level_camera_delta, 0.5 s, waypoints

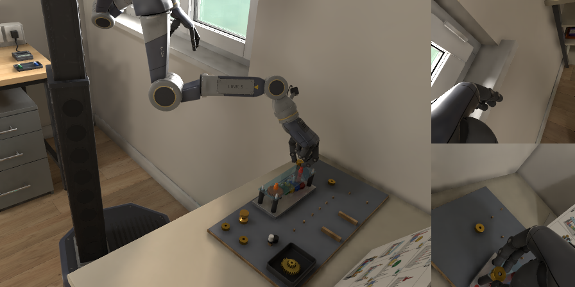R 299 583 880, 0 100 0, 85 0 -52, 16, tips 13 31 124, 24 62 124, 6 61 125, -10 43 56, -22 42 51. L -107 418 1399, -17 98 -1, -98 -17 -7, 96, tips 15 12 123, 21 -106 124, 4 -106 125, -13 -107 122, -28 -104 102. Base. Camera 671, 4 53 85, 100 -8 0

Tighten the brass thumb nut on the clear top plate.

R501500500500407500504t500498500i500501500m500502500r500500500l500500500 L500500500 B500500500
